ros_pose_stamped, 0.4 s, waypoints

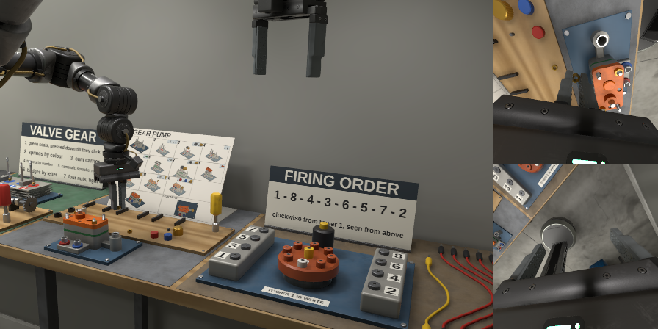R 499 -389 486, 0 0 -100, 0 -100 0, 110. L 469 230 105, 0 0 -100, -100 -4 0, 12. Camera 36 -891 484, 60 77 -22, 79 -61 3
right_pose: {position: {x: 0.4989, y: -0.3891, z: 0.4861}, orientation: {x: -1.000, y: 0.000, z: 0.000, w: 0.000}}
right_gripper: {position: 0.1100}
left_pose: {position: {x: 0.4694, y: 0.2302, z: 0.1046}, orientation: {x: -0.722, y: 0.692, z: -0.002, w: 0.001}}
left_gripper: {position: 0.0121}

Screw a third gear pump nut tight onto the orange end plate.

right_pose: {position: {x: 0.4991, y: -0.3892, z: 0.4863}, orientation: {x: -1.000, y: 0.001, z: 0.000, w: 0.000}}
left_pose: {position: {x: 0.4392, y: 0.2272, z: 0.1163}, orientation: {x: -0.900, y: 0.437, z: 0.002, w: 0.000}}
left_gripper: {position: 0.0000}
